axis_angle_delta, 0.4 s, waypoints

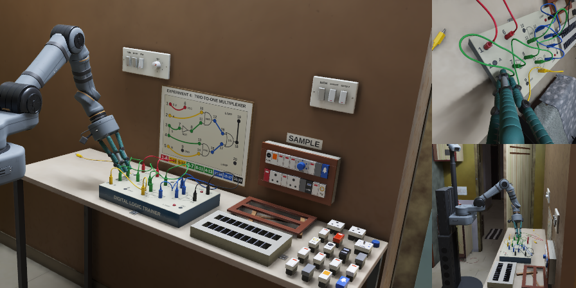R 584 -67 84, 10 -53 -84, 21 -82 54, 21. Base. Camera -688 -1132 682, 84 46 -28, 49 -87 7

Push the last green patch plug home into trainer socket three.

position: 0.2 -0.8 0.9; rotation: 0.98 0.16 -0.12 16.3
base: 0.0 0.0 0.0
